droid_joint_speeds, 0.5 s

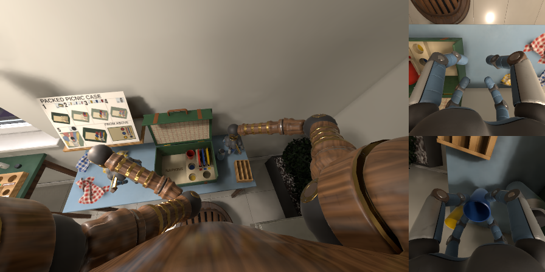R joints 49 67 -129 91 51 -63 9, 590 -308 101, 7 -18 -98, 57 82 -11, 55, tips 0 -36 178, 38 0 178, 0 39 178, -37 0 178. L joints 106 -31 -64 134 -31 -115 -105, 389 375 298, 0 0 -100, -71 70 0, 65, tips 0 42 179, 42 0 179, 0 -42 179, -42 0 179. Torso joints 633. Base. Camera 105 -11 1083, 53 -7 -84, -13 -99 0

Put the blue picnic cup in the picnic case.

[0.03, 0.06, 0.03, 0.10, 0.02, -0.06, 0.01, 0.79, 0.000, 0.000, 0.000, 0.000, 0.000, 0.000, 0.000, 0.000, 0.000, 0.000, 0.000, 0.000, 0.00, 0.00, 0.00, 0.00, 0.00, 0.00, 0.00, 0.67, 0.000, 0.000, 0.000, 0.000, 0.000, 0.000, 0.000, 0.000, 0.000, 0.000, 0.000, 0.000, 0.000, 0.000, 0.000, 0.000]
